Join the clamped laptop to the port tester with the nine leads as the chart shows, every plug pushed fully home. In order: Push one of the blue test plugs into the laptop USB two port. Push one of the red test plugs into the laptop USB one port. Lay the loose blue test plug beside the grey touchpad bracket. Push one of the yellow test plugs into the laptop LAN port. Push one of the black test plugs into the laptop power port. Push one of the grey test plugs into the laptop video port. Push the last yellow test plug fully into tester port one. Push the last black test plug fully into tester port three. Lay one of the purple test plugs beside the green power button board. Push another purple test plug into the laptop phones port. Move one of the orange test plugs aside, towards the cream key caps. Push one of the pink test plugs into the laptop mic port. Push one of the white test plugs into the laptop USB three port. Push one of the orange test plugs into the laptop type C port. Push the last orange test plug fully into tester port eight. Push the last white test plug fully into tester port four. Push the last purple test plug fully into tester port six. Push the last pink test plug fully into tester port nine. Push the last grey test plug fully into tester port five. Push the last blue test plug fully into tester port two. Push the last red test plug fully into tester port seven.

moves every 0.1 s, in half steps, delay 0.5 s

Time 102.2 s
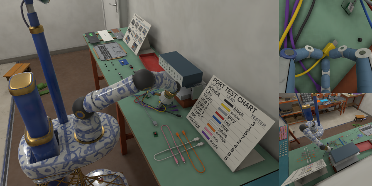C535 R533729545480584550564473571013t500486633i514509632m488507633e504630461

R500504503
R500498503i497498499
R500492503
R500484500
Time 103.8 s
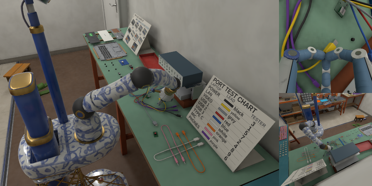C535 R533723546480584551565472571001t500490632i507504628m493506632e502627461

R474404520499508502500t500511493i492496494m514490488
R468416551500514503500t500511492i491495493m515489487
R464436581502526501500t500512491i490495492m516488486
R466452595503540502500t500512491i489494491m516488485
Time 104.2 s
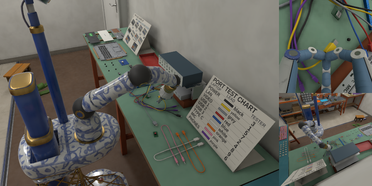C535 R532716544480584551565472571001t500491632i507503629m494506633e500623460

R466462595503550502500t500513490m517487484
R468468589503556502500i488493490m517487483
R471472579503556502500t500514489i487493489m518486482
R473474570503558502500
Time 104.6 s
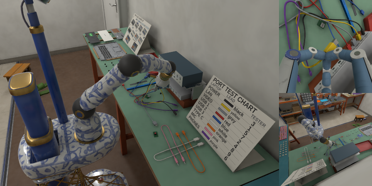C535 R526698551483584552570473566000t500492633i506503629m494507633e490611461

R476478563504558501500t500515489i486493488m519486481
R478480557504558501500t500515488i485492487m519485480
R482482549504558501500t500516487i485492486m520485479
R483482545503558500500t500516487i484491485m521484478
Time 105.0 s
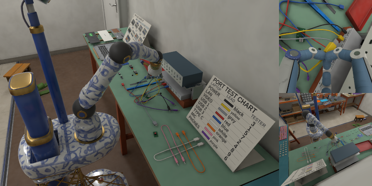C535 R520690570501583555589474537000t500492633i506503630m494507633e480603474

R484482543504558498500
R485484539504558498500t500517486i483491484m521483476
R487486536502558497500t500518486i482490483m522483475
R489488534502558497500
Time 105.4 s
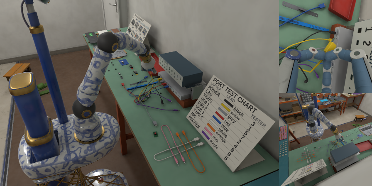C535 R516686583522582553597476498000t500492633i506503630m495507634e466597488

R489488534502558497500t500518484i481490481m522482473
R491488531504556495500t500519484i480489480m523481472
R493492525502544494500t500519483i479489479m523481471
R494496518501532496500
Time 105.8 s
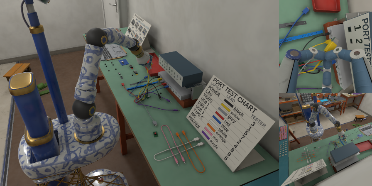C535 R514683590539581544590477463000t500493633i507503630m495507634e451596501

R497498510500518497500
hold
hold
hold
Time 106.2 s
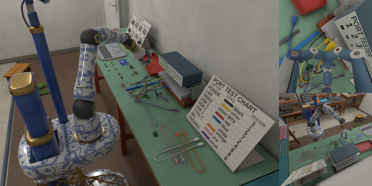C535 R512680597555580525565477428000t500493633i507503630m496508634e441601514

hold
hold
hold
hold
